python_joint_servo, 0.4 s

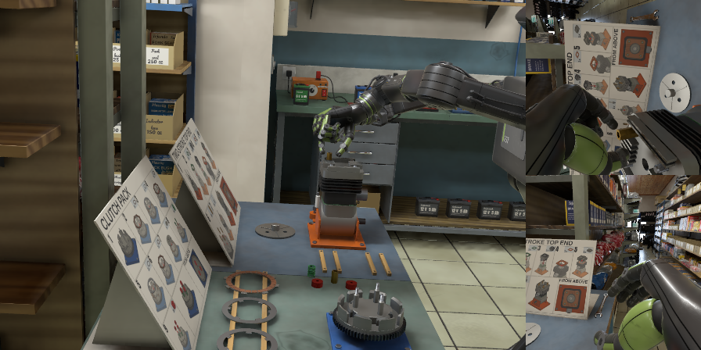R joints 59 84 -72 108 -165 0 -74, 539 -322 215, 48 62 -62, 86 -17 49, 47, tips 15 16 124, 21 78 126, 4 78 126, -13 78 122, -28 80 109. L joints 105 -4 -103 80 55 -91 48, 555 -36 229, 25 62 -75, -92 39 1, 15, tips 15 -26 124, 15 -69 126, 6 -44 74, -10 -41 66, -21 -39 59. Torso joints 462. Base. Camera 733 1591 611, 0 -96 -27, -100 -1 5
right.servo_j([1.033, 1.466, -1.264, 1.882, -2.877, 0.005, -1.288])
right.gripper.move(0.047)
right.move_thumb(0.015, 0.016, 0.124)
right.move_index(0.021, 0.078, 0.126)
right.move_middle(0.004, 0.078, 0.126)
right.move_ring(-0.013, 0.078, 0.122)
right.move_little(-0.028, 0.080, 0.109)
left.servo_j([1.830, -0.065, -1.800, 1.402, 0.964, -1.588, 0.840])
left.gripper.move(0.015)
left.move_thumb(0.015, -0.026, 0.124)
left.move_index(0.015, -0.069, 0.126)
left.move_middle(0.006, -0.044, 0.074)
left.move_ring(-0.010, -0.041, 0.066)
left.move_little(-0.021, -0.039, 0.059)
torso.move(0.462)
base.move(0.000, 0.000, 0.000)

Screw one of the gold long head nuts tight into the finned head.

right.servo_j([1.035, 1.466, -1.266, 1.883, -2.877, 0.006, -1.288])
right.move_index(0.021, 0.077, 0.126)
left.servo_j([1.722, -0.182, -1.714, 1.168, 0.897, -1.786, 0.878])
left.move_index(0.014, -0.069, 0.126)
left.move_middle(0.006, -0.044, 0.073)
left.move_ring(-0.010, -0.041, 0.065)
